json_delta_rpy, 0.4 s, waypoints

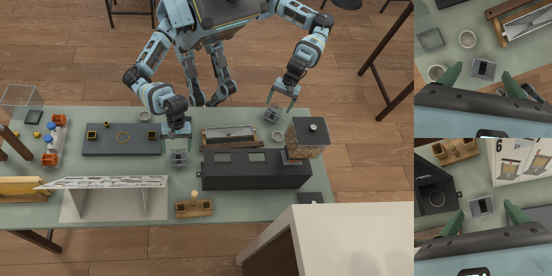R 612 -487 130, 34 -14 -93, -39 -92 0, 90. L 601 34 127, 21 -29 -93, -83 -56 -1, 90. Base. Camera 1139 -723 1210, -41 30 -86, 46 88 8

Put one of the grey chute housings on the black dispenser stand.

{"right": {"position": {"x": 8.2, "y": 3.7, "z": -55.1}, "rotation": {"roll": 0.0, "pitch": -0.1, "yaw": 0.8}}, "left": {"position": {"x": 0.2, "y": 0.2, "z": 0.0}}}
